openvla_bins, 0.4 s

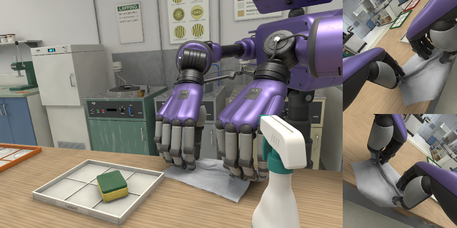R 67 142 787, 8 96 25, -40 26 -88, 42, tips 26 48 217, 37 116 219, 7 116 219, -22 117 213, -48 120 191. L 184 147 659, 7 96 26, 76 -22 61, 0, tips 26 -72 218, 37 -94 220, 7 -89 219, -22 -88 213, -49 -92 191. Camera 373, -7 -96 -26

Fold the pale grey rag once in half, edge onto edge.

130 128 130 128 128 128 50 128 131 128 128 124 128 128 124 128 128 124 128 128 124 128 128 128 128 128 128 128 0 128 128 128 128 128 128 128 128 128 128 128 128 128 128 128
